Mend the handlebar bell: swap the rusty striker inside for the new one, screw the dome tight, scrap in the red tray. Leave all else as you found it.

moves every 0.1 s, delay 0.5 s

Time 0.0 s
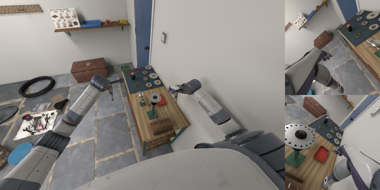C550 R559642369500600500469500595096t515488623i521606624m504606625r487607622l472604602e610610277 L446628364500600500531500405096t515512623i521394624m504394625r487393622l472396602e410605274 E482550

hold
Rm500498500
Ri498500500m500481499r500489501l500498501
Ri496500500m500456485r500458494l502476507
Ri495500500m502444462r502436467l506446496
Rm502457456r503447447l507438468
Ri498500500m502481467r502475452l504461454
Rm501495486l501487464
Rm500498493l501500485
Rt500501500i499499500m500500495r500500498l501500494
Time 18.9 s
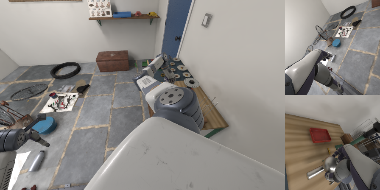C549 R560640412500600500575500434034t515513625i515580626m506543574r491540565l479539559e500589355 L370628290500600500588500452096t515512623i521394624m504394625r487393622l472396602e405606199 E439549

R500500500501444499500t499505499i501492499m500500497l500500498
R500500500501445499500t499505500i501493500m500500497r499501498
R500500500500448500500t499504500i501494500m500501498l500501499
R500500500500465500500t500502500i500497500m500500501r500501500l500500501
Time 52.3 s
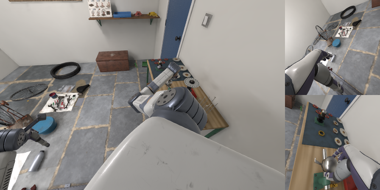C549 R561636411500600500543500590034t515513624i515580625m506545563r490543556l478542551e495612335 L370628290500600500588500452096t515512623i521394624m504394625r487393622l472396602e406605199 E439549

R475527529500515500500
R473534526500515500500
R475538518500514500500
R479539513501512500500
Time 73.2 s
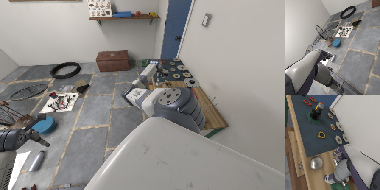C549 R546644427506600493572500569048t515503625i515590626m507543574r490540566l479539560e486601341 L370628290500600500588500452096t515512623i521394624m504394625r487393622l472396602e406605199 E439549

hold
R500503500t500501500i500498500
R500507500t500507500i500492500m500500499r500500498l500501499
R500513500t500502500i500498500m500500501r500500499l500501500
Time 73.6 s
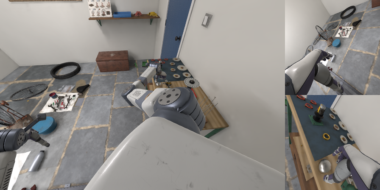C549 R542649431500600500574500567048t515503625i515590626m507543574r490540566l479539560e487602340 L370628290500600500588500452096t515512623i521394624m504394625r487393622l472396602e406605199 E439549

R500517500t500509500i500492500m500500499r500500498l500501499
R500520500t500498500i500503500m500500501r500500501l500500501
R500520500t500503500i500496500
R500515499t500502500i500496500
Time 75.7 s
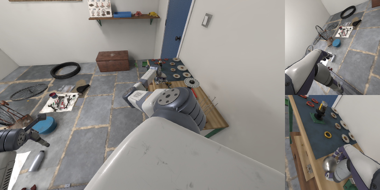C549 R543652430500600500572500569034t515512624i516579625m507544569r490540561l479539555e488604339 L370628290500600500588500452096t515512623i521394624m504394625r487393622l472396602e406605199 E439549

R521495473499485500500t501518498m500501498r500501499l500501499
R516504478499488500500
R510510486500492500500
R505512493r499501499l500501499
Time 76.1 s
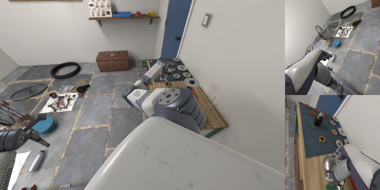C549 R551635424500600500558500581034t515512624i516579625m507544566r490540559l479540553e487602340 L370628290500600500588500452096t515512623i521394624m504394625r487393622l472396602e406605199 E439549

R501511497499499501500
R500506500
R500503500500500500500t501517498i501484498r500501500
hold
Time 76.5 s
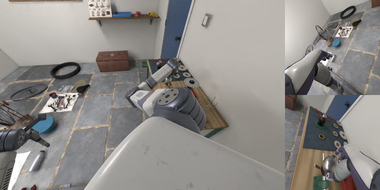C549 R559632413500600500540500592034t515512624i516579625m507544563r490541557l478541552e492606340 L370628290500600500588500452096t515512623i521394624m504394625r487393622l472396602e406606199 E439549

hold
hold
R500501501
R500503501
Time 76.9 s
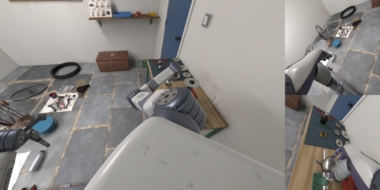C549 R560636411499600500537501593034t515512624i516579625m507545563r490542556l478542551e493608339 L370628290500600500588500452096t515512623i521394624m504394625r487393622l472396602e406606199 E439549

R500505501
R500505500
R500504500
R500502500500503500500
R500502500500519500500
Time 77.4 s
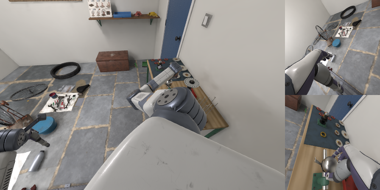C549 R561636411500600500537500593034t515512624i515579625m507545563r490543556l478542551e493608338 L370628290500600500588500452096t515512623i521394624m504394625r487393622l472396602e406606199 E439549

R499500500499538500500
R499500500499550500500
R499500500500553499500
R499500500500554499500
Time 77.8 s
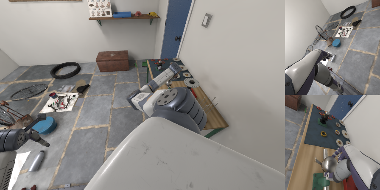C549 R561638412500600500537500593034t515512624i515579625m507545563r490543556l478542551e493609338 L370628290500600500588500452096t515512623i521394624m504394625r487393622l472396602e406606199 E439549

R499500500500554500500
R500500500499556500500
R500500501499558500500
R500500501499557500500
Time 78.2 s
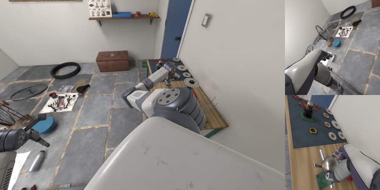C549 R561638412499600500572501569034t515513624i516580625m507545563r490543556l478542551e485602339 L370628290500600500588500452096t515512623i521394624m504394625r487393622l472396602e406606199 E439549

R500500500499555500500
R500499500499540500500
R500498500
R500498500500506501500
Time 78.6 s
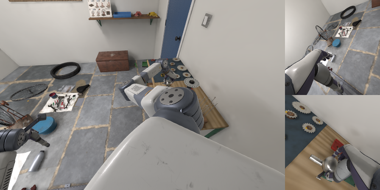C549 R561638412499600501600501501034t515513624i516580626m507545563r490543556l478542551e484593346 L370628290500600500588500452096t515512623i521394624m504394625r487393622l472396602e406606199 E439549

R499498500t504515498
hold
R500498500
hold
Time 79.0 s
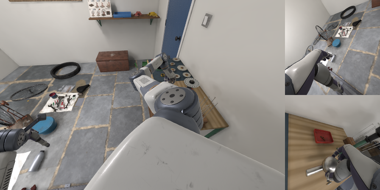C549 R561638411500600500576500436034t514513624i515580626m507545563r490543556l478542551e498586356 L370628290500600500588500452096t515512623i521394624m504394625r487393622l472396602e406606199 E439549

R500498500500499500500t501511499i500488499
R500499500500498500500t500503500i500496500
R500500500500494500500t500499500i500501500
R500500499500478500500t500497500i501503500
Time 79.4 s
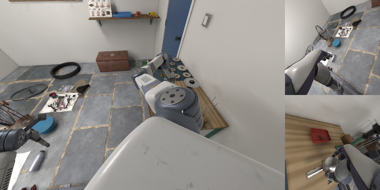C549 R561638411500600500573500431034t515513624i515580626m507545563r490543556l478542551e499585357 L370628290500600500588500452096t515512623i521394624m504394625r487393622l472396602e406605199 E439549

R499501499501460500500t500496500i501504500
R499500499501448500500
R499500500500445500500t500497500i500502500m500499502r500499502l500499501e467517471
R500500499500445499500t500499500m500499506l501498503
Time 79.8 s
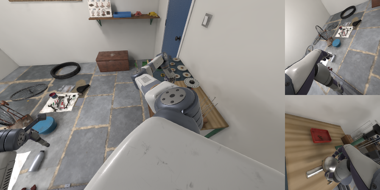C549 R561638411500600500574500433035t516512624i515581626m507545563r490543556l478542551e499585357 L370628290500600500588500452096t515512623i521394624m504394625r487393622l472396602e406605199 E439549

R500501499500446499500m500499508r500498506l501498506e489524475
R501500500501447499500t499500500m500499507r500499504l500499504e502529479
R501500500500446500500t499502500i499499500m500500506r500499507l501499506
R500500500500448500500t499505500i499496500e520524491
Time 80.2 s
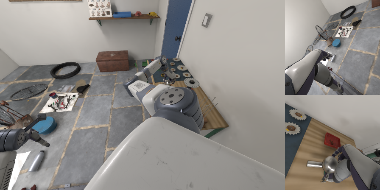C549 R561638411499600500598501483041t516509625i516585626m507545563r490543556l478542551e489592349 L370629290500600500588500452096t515512623i521394624m504394625r487393622l472396602e406605199 E439549

R500500500501449500500t500504500l501499503
R500500500501462500500t500504500i500496500
R500500500500481501500t501500500i500499500
R499501500499508501500t500506500i501494500m500500499r500500499l500500499
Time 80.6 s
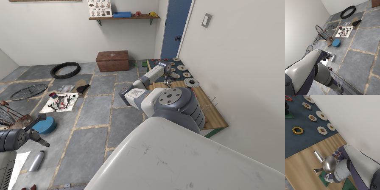C549 R560638411500600500584500554041t515508624i516585626m507543571r490541562l478540556e483600340 L370628290500600500588500452096t515512623i521394624m504394625r487393622l472396602e406605199 E439549

R499501500500531501500t501512499i502487499m500500497r500500497l500500497
R498501500500546500500t501517498i502483498l501500497
R499500500500552500500m500500497r500500497
R499500501499554500500t502518497i501481497m500500497r500500497l501501497
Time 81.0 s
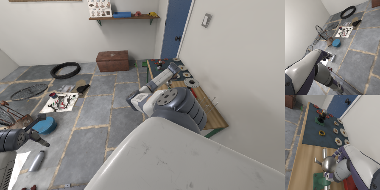C549 R560638411501600500539499592036t515512625i514582626m507543574r490540566l479539560e492609337 L370628290500600500588500452096t515512623i521394624m504394625r487393622l472396602e406606199 E439549

R499500501499555500500t502517498m500500497e498479516
R499500501499557499500t503515498i501483498m500500497r500500497
R500500501499558499500t503514498i501485498m500500497r500501497l500500498
R500500501499558499500t503512498i501487498m500500497l500500498
